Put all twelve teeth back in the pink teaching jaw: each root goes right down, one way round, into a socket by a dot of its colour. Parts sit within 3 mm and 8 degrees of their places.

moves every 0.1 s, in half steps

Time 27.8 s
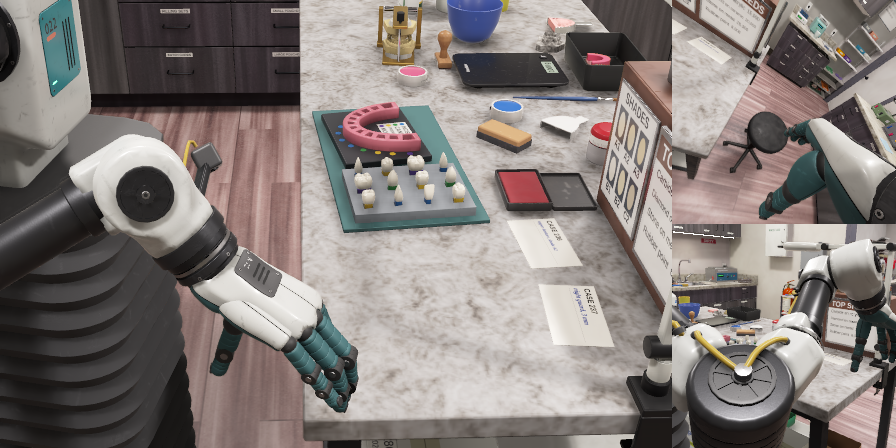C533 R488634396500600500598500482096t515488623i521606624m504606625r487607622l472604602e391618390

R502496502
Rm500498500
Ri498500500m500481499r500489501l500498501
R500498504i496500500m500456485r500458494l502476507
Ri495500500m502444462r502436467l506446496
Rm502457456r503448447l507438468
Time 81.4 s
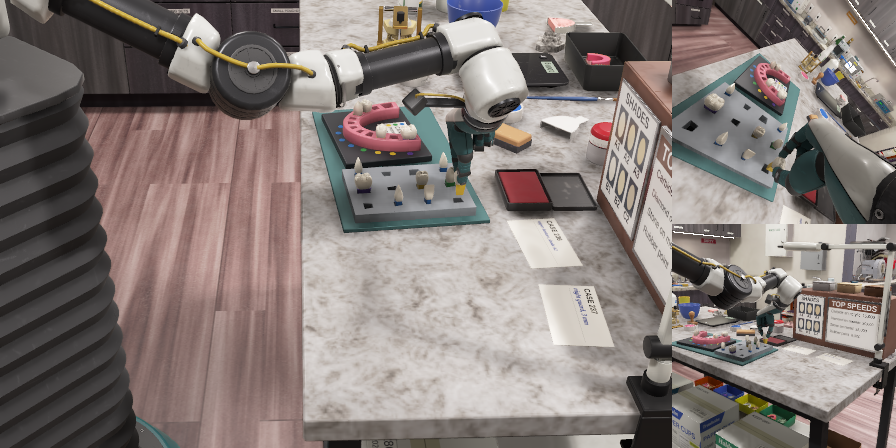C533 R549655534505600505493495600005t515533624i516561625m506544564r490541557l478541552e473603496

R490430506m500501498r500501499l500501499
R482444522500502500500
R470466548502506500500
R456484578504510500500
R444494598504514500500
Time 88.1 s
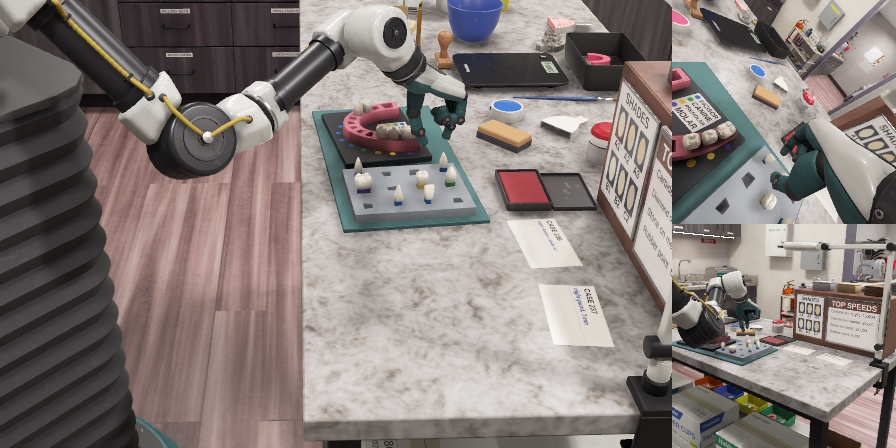C533 R542653553507600497591495540016t515525624i515568625m507543574r490541566l479539559e453628501

R530498456500556500500
R520502466498542500500
R512506480498528500500
R504508490500514500500
R500508496
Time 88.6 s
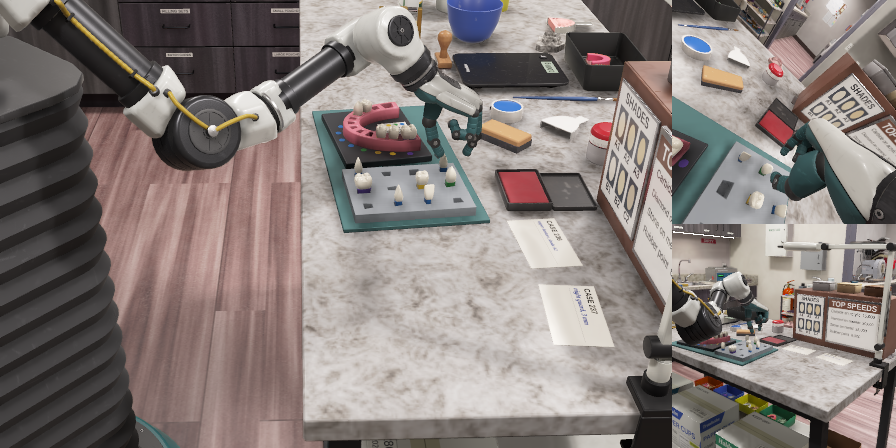C533 R547654546505600496600495507016t515525624i515568625m507543574r490541566l479539559e454627504

R498508498
hold
hold
hold
R496506500
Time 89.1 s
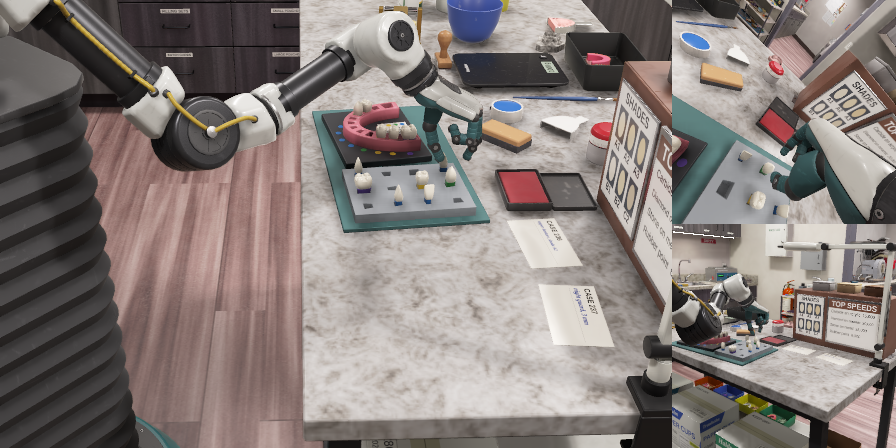C533 R548656546505600495600495507016t515525624i515568625m507543574r490541566l479539559e453627504

R496516500
R496526502
R496526502t500503500i500495500
R496522500
R498514500t500503500i500495500
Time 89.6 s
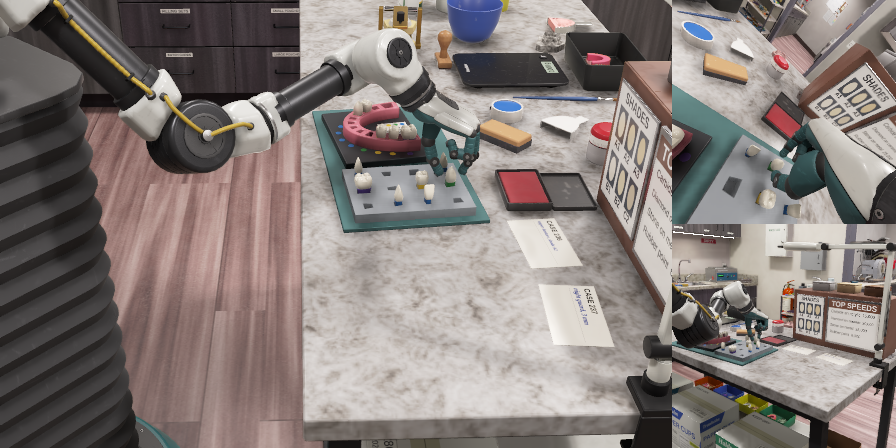C533 R547663546505600495600495507011t515528624i515564625m507544574r490541566l479539559e452629505

R498506500498502500500t500503500i501495500
R498502500i501495500
R498498500500500500500t500503500i501495500
Rt499503500i500495500
Ri500499500
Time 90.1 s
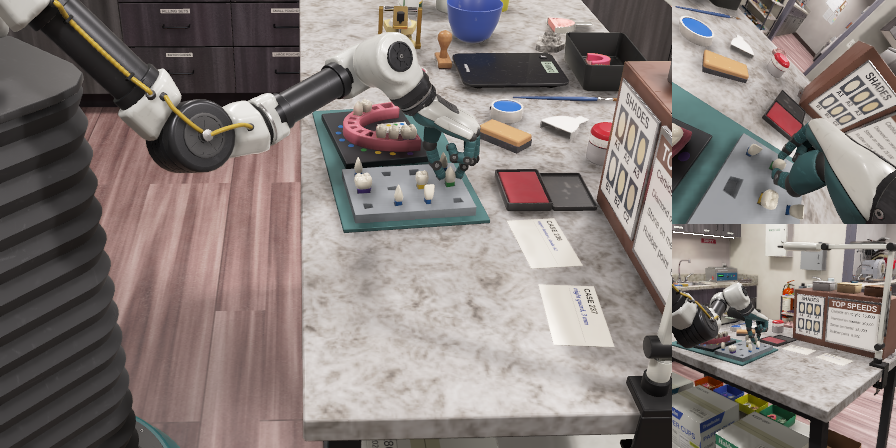C533 R547664546505600495600495507006t515531624i516559626m507544574r490541566l479539559e451629506

R496496500t500502500i500496499
Rt501507498i501491497m500500498r500500498l500500499
Rt501512496i502486494m500500497r500500497l501500497
Rt501513496m500500497
R498494500t501514496i502486495m500500497r500500497
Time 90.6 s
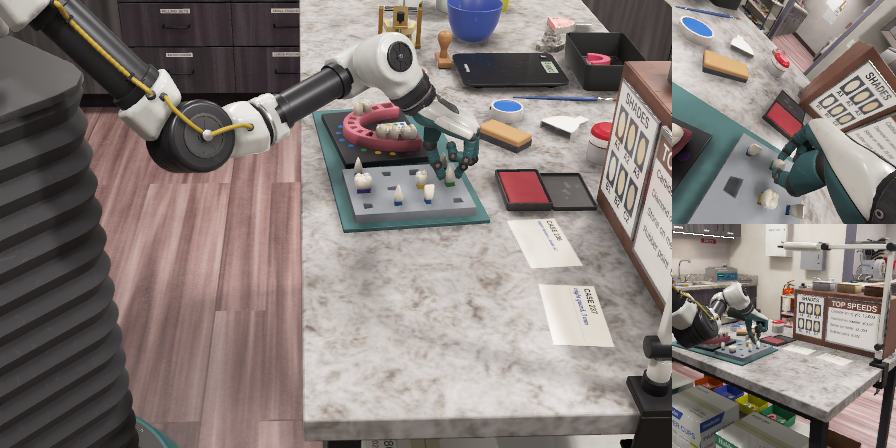C533 R547664546505600495600495507004t515532624i516557625m507544572r490540563l479539556e451629506

R496490500m500500497r500500497l501500498
R496480500m500500497l500500498
R496464500m500500497r500500497l500500498
R498444500m500500497l500500498
R498428500
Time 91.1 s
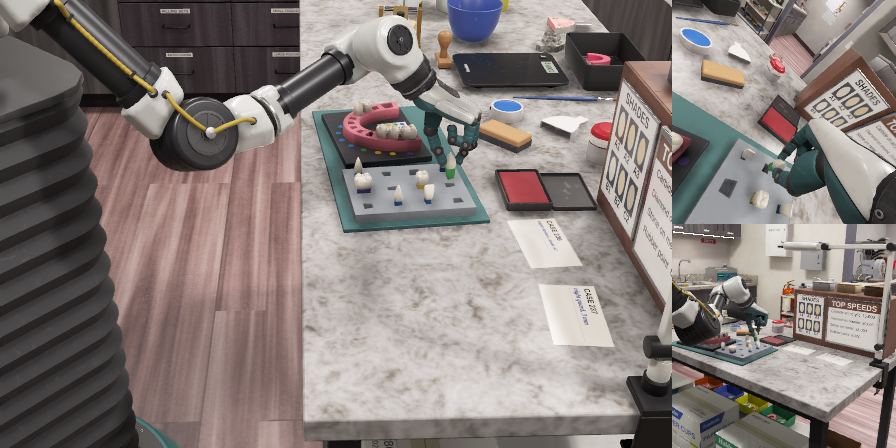C533 R547656546505600495600495507004t515532624i516557625m507544567r490540559l479540553e453628505

R492430506500494500500t502514496m500500497r500501497l500501498
R480446518500486500500
R464466538500470500500
R442484562500452500500m500501498r500501499l500501499
R424494580500438502500
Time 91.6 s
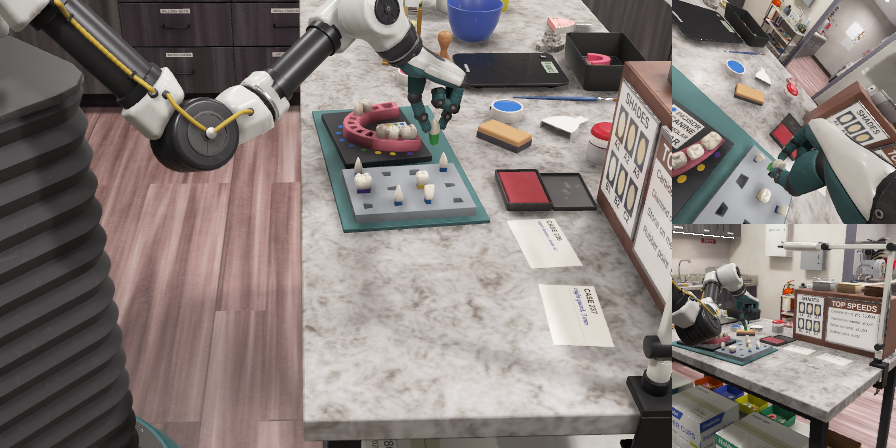C533 R539647555506600496594495533004t515532624i516557625m507545564r490542557l478541551e453627504

R418498586500432502500
R418496586500430500500r500501499
R420498586500430500500
R430498576500440500500
R444498560500452502500
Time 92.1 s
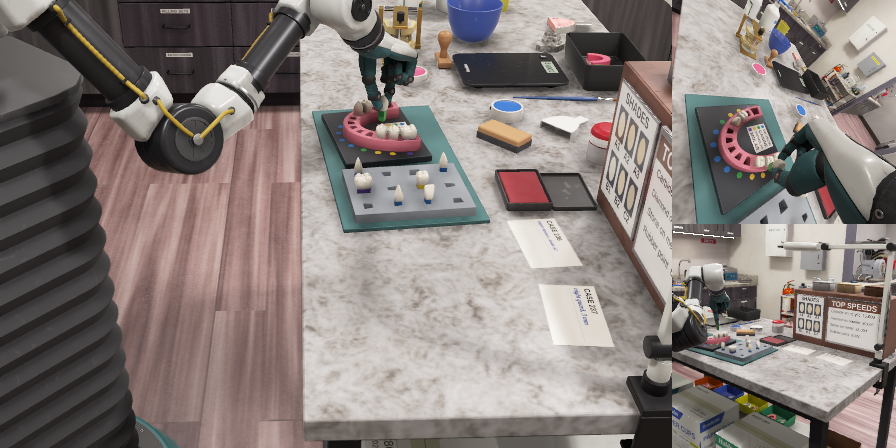C533 R520647577507600499561496579004t515532624i516557625m507545563r490542556l478541551e447632511

R460498540500468502500
R478496522502482500500
R490500508502492500500
R496504502
R496504500
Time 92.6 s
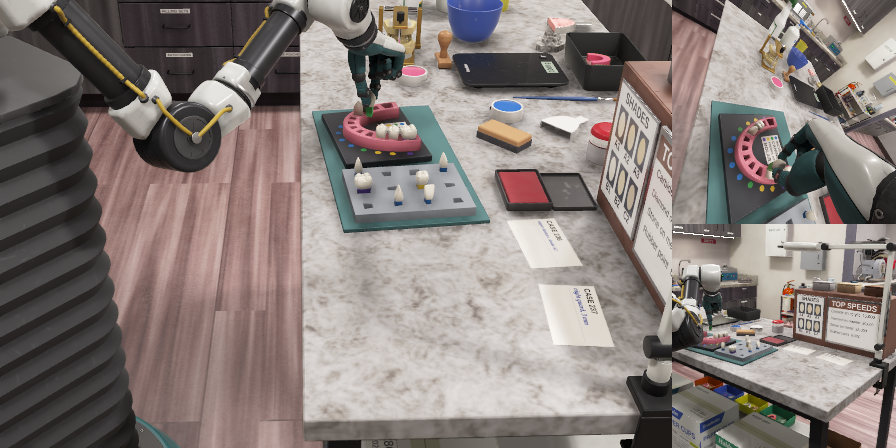C533 R516648581507600501551496586004t515532624i516557625m507545563r490542556l478541551e446632514

hold
hold
hold
R498506502496504502500
R500516504492506504500
R498524504492504504500
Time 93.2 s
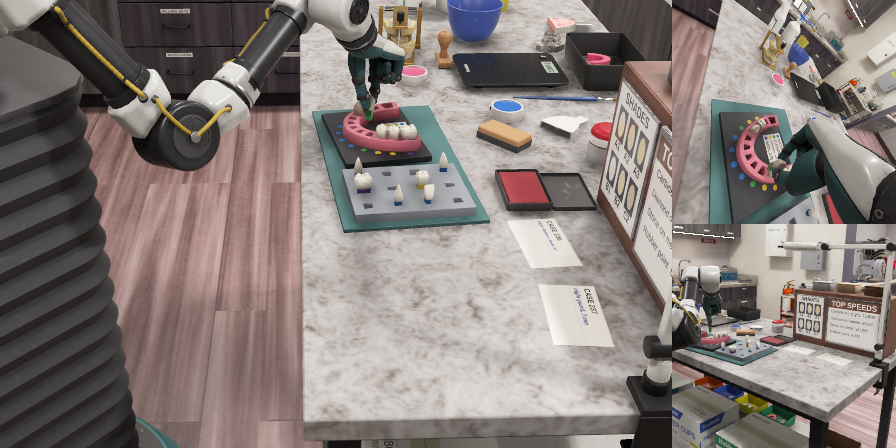C533 R516650581505600498553499585004t515532624i516557625m507545563r490542556l478541551e445633516

R498528502494502502500
R498526500
R496520498
R496510498
R498508500
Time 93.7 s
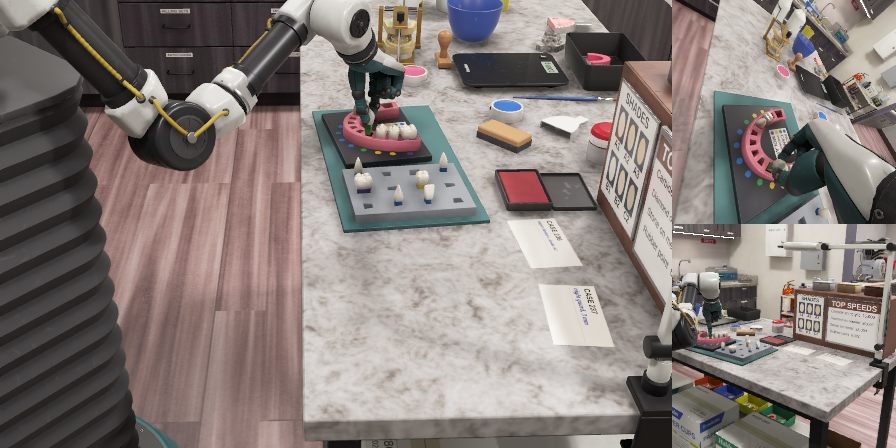C533 R516656581504600495554502584004t515532624i516557625m507545563r490542556l478541551e443633517

hold
hold
hold
R496502500500502500500t504521492i504480491
R496506500500504500500t504527489i505474488
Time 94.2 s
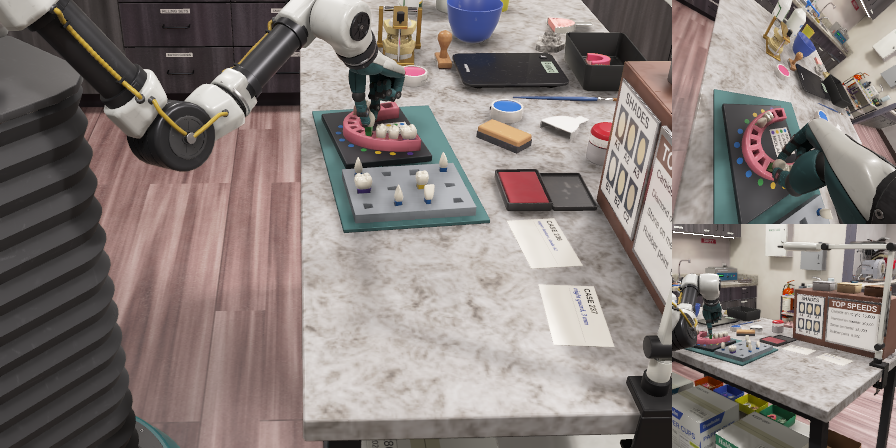C533 R516657581504600495554502584004t515532624i516557625m507545563r490542556l478541551e443634517

R496514500500504500500
R498520500t504527489i504473487
R498524500
R496524500
R496518500
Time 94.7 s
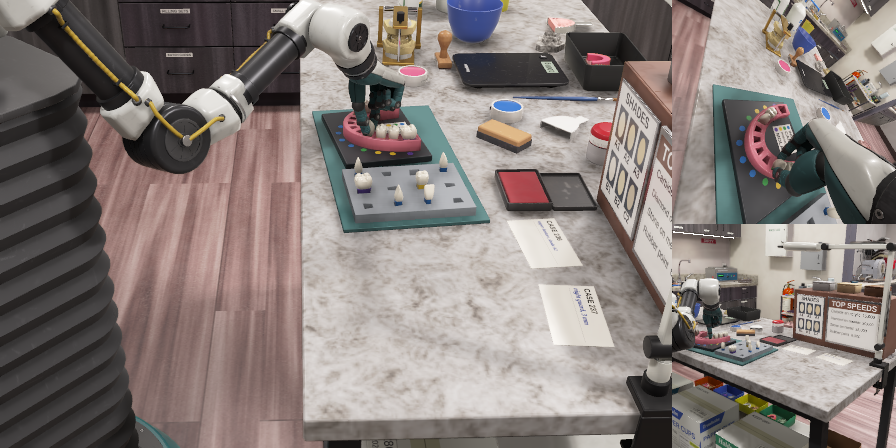C533 R516661581504600496556501583003t515533624i516557625m507545563r490542556l478541551e441635517

R496518500
hold
hold
R496510500498498502500t502514496i502486495
R496502500498496502500t500501500i500499500
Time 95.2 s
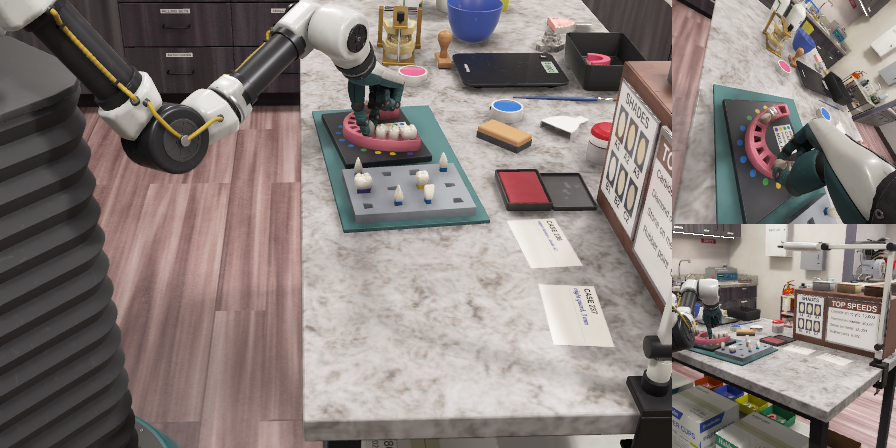C533 R516661581505600496555501583004t515533624i516557626m507545563r490542556l478541551e441635517

R498498500500496502500t500498500i500502500
R498494500t500496500i500504500
R498486500t500492500i499510500m500500502r500499502l500499501
R496476500t500492500i499511499m500501504r500497503l501497503
R498462500t500497500i499507499m500500505r500498506l501498505
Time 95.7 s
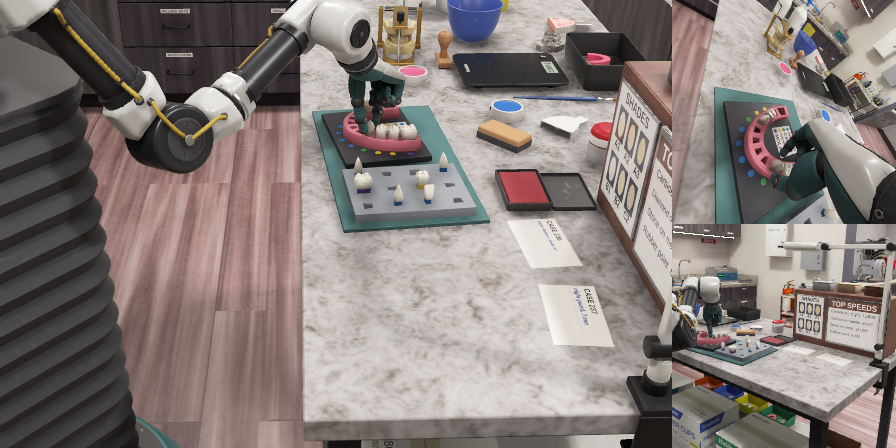C533 R516659581504600496554501584018t515524624i515568625m507545566r490540558l478539553e442634517

R502452498500504498500t501502500i499500500m499498507r500499504l501499503
R518460484498518496500i500498500r500500503l500500502
R536478468496536492500t500503500r500500502l500501503
R560492450494558488500m500500502r500500502
R578496436492574484500i500499500m500500502r500500502l500501503
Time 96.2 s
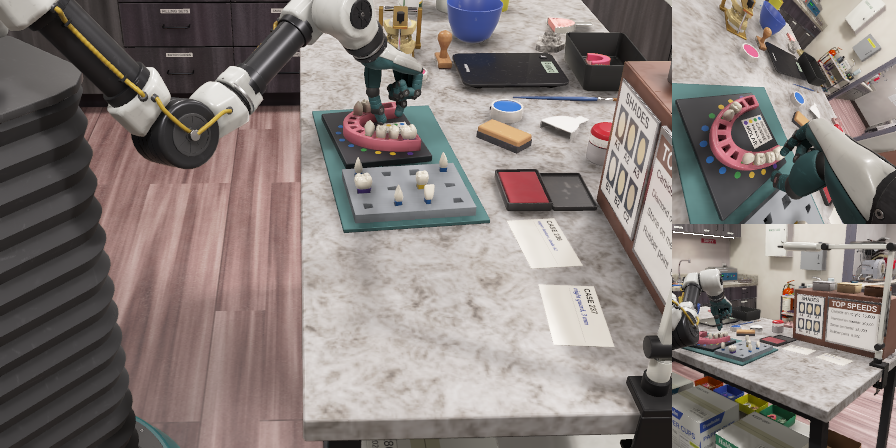C533 R526653573508599491577500563013t515527624i515567625m506543572r490540563l478540558e444633517

R586498434488578484500m500500502r500500502l500500502
R584496436486578486500m500501502r500500502
R568498448488564488500r500500502
R550502460490548490500
R530506476492530494500
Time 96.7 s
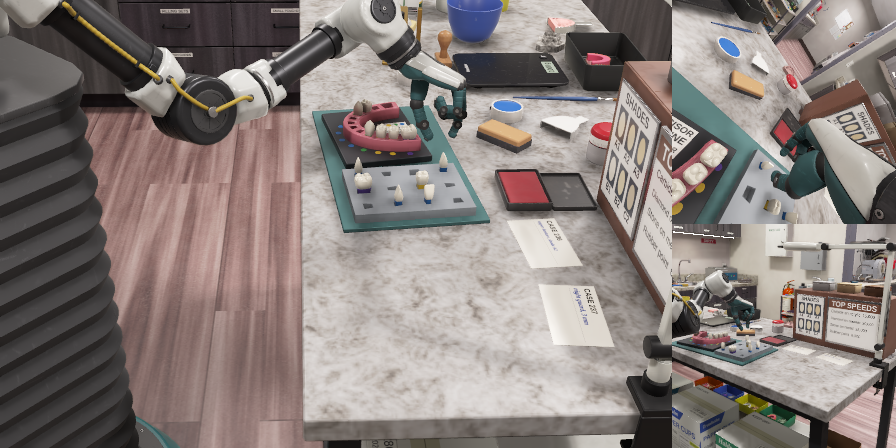C533 R545654559508597477599495513013t515527624i515567625m506544574r490540566l478540559e450627524

R514508488496516498500
R502508494
R498506498
hold
hold
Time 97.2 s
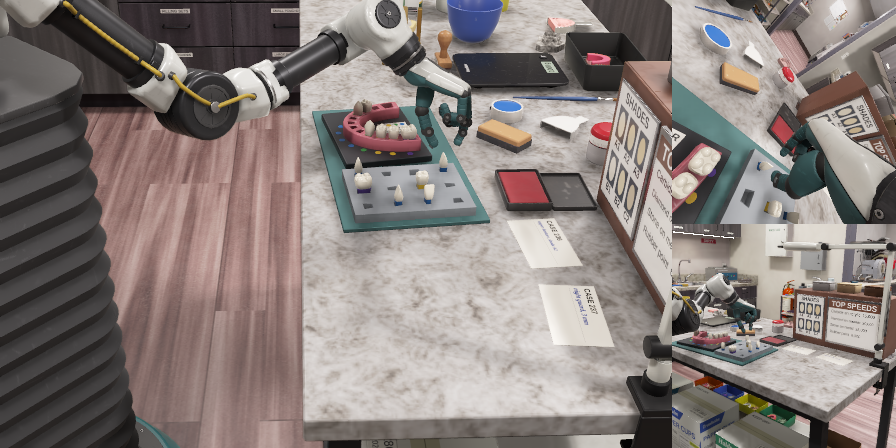C533 R546656558507597475599495509013t515527624i515567625m506544574r490540566l478540559e451626526

hold
R496508500
R496518500
R498526500498498498500
R498528500t500504500i500496500
R496526500
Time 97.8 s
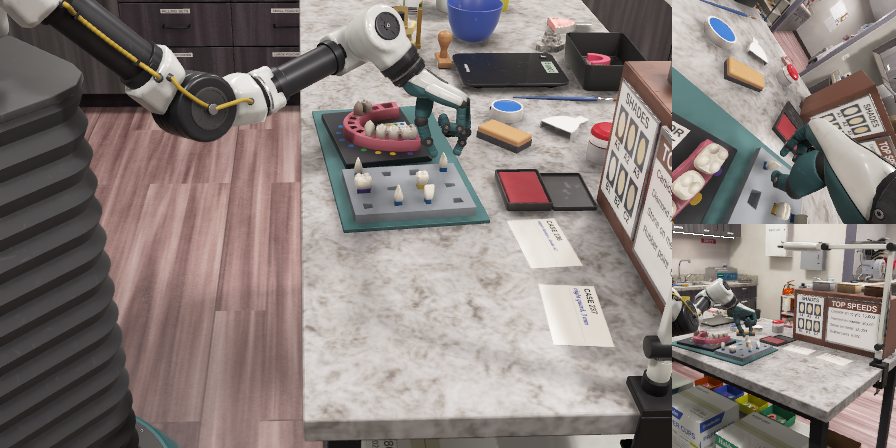C533 R546661558508596474599494509012t515528624i515566625m506544574r490540566l478540559e450626526

R496518500t500504500i500496500
R498508500t500504500i500496500
R498502500i500496500
Rt500503500i500496500
Rt500504500i501496500
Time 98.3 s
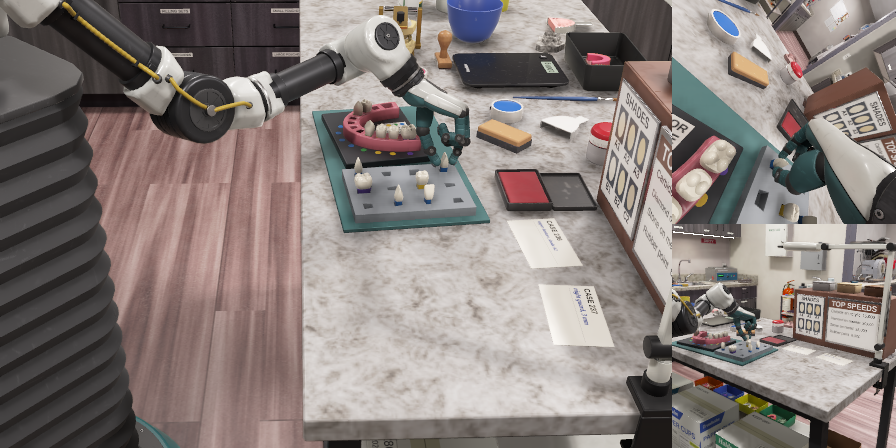C533 R546664558508596474599494509003t515534624i516560625m506544574r490540566l478540559e449627526

R496496500i501495500
Rt500501499i500498499
Rt501506498i501493498m500500498r500500499l501500499
Rt502512496i502489496m500500497r500500497l501500497
Rt501514495i502488495
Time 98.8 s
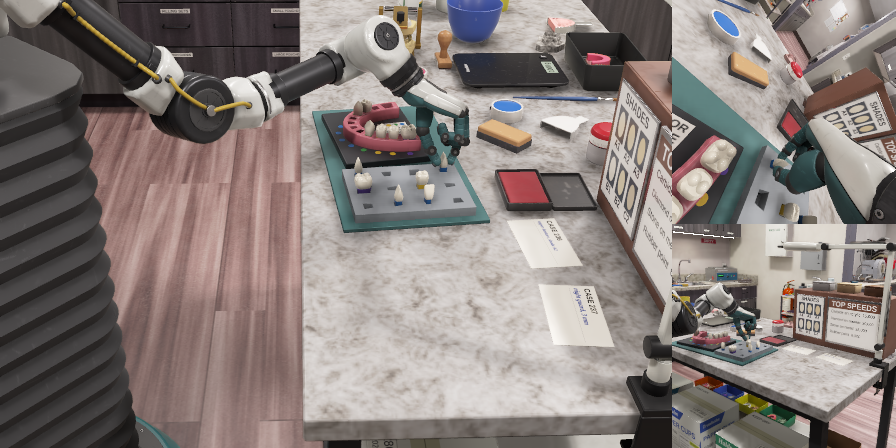C533 R546664558508596474599494509001t515535624i516557625m506544573r490540565l479540558e449627526

Rt502514495i502487495m500500497r500500497
R498492500m500500497r500500497l500500498
R498480500t502513496m500500497l500500498
R498462500m500500497r500500497l501501498
R496444500m500500497r500500497l501501498
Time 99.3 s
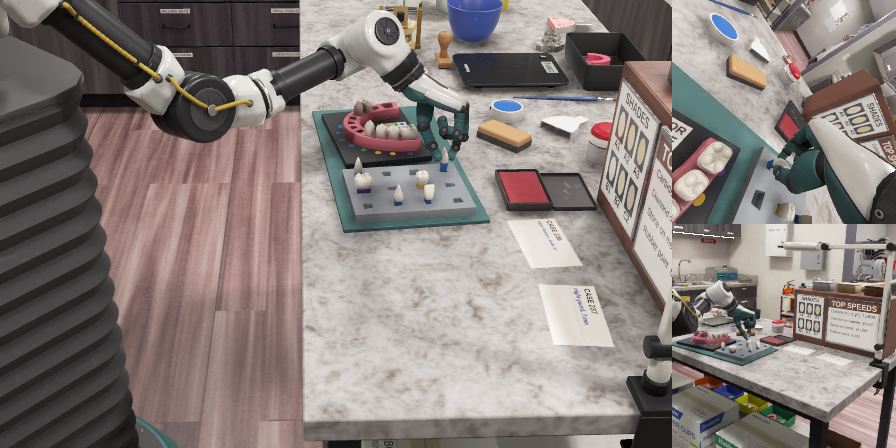C533 R546661558508596474599494509000t515536624i516557625m506544569r490540561l479540555e450627526

R496430500
R494430502500494500500m500500497r500501498l500500498
R488444508500484500500
R478466516500464502500
R466482526500442502500m500501497r499501499l500501499
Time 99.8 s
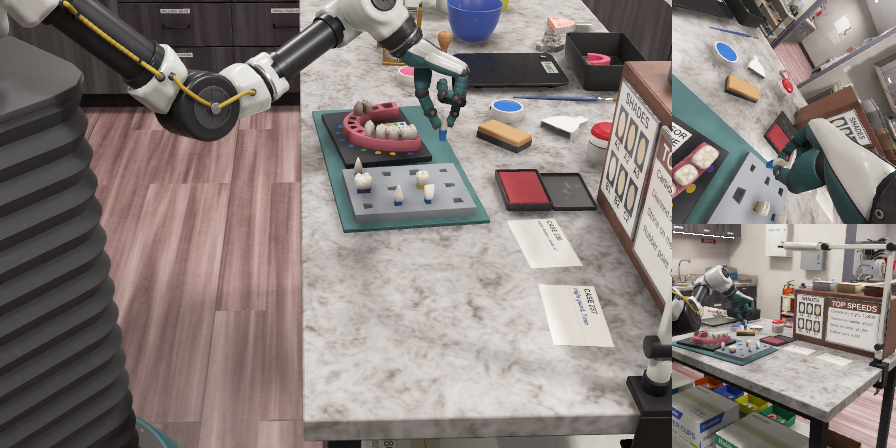C533 R544648560511596476597494522000t515536624i516557625m506544565r491541558l479540552e451626524

R460492534500428500500
R456496538500420500500
R454498540500416502500r500501499l500501499
R454498540500416502500
R454496540500414502500
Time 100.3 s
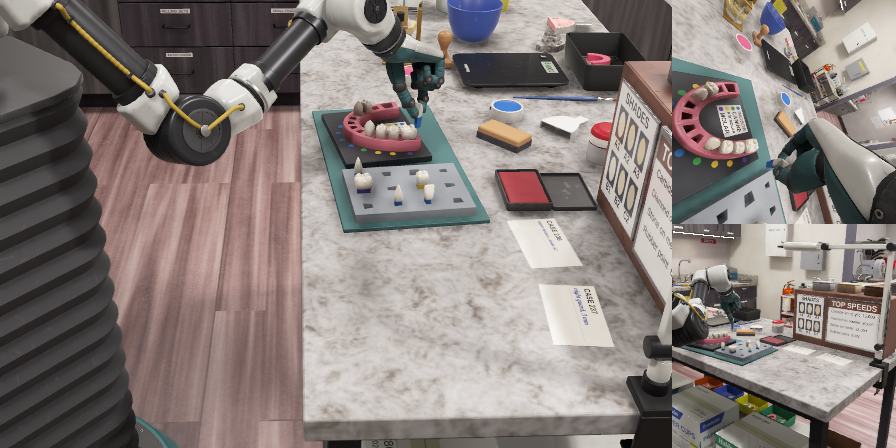C533 R534647570524596488560495580000t515536624i516557625m506545562r490542556l478542551e450630512

R456496538500416502500
R456496538500416502500
R458496538502416502500
R458498538500414502500
R458498540500414502500
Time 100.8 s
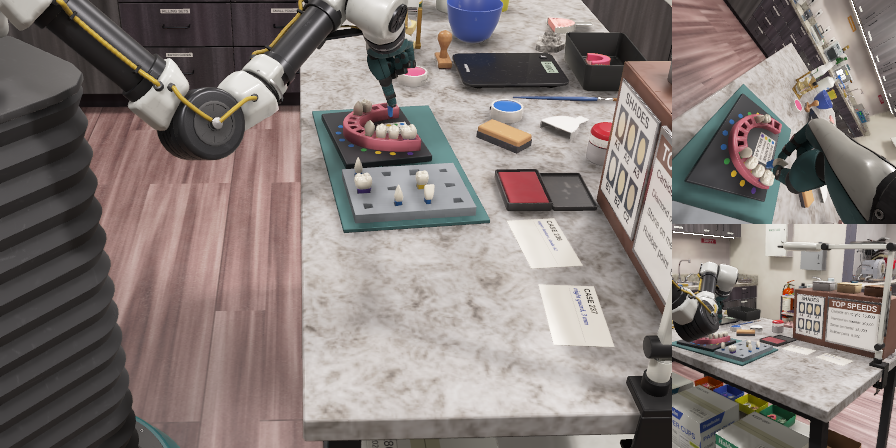C533 R523647581526596506489497599000t515536624i516557625m506545562r490542556l478542551e455625510

R458496540500416502500
R458496540500416502500
R458496540500416502500
R460496538500420500500
R464494534500430500500
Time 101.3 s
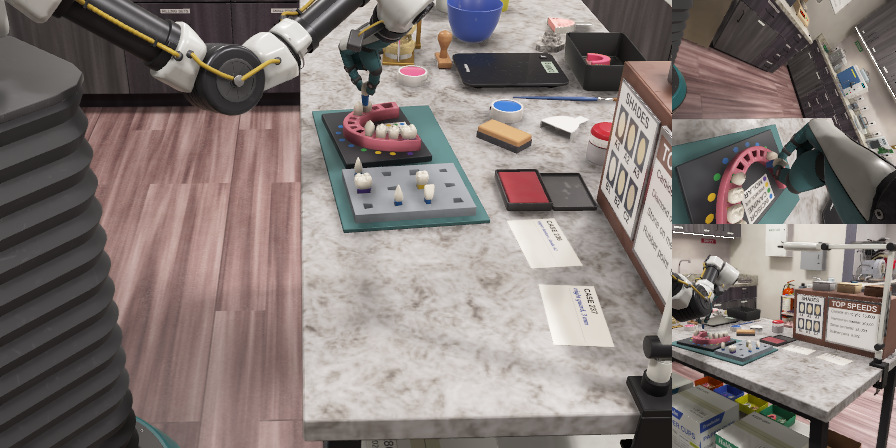C533 R514647591515597520429496570000t515536624i516557625m506545562r490542556l478542551e461615528

R472494526500444500500
R480496516500462500500
R488498508500480500500
R492500502498492500500
R496502500
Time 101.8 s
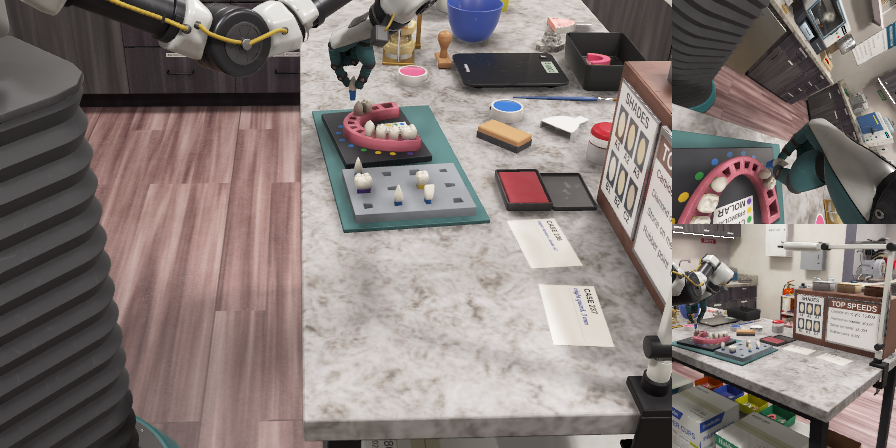C533 R509648596506597525408496539000t515536624i516557625m506545562r490542556l478542551e462607539

R496502500500500498500
hold
R496498500
R498496500
hold
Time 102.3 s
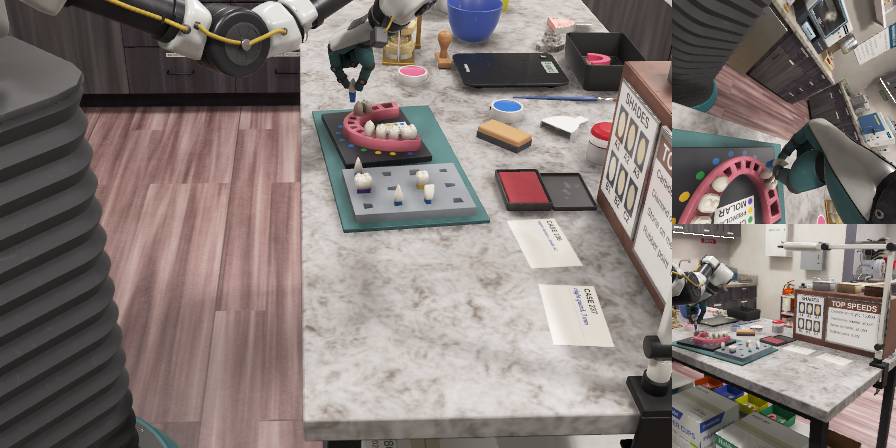C533 R509648596507597525408497539000t515536624i516557625m506545562r490542556l478542551e462607539

hold
R496494498
R496488498
R496476500
R498466500
R498462498
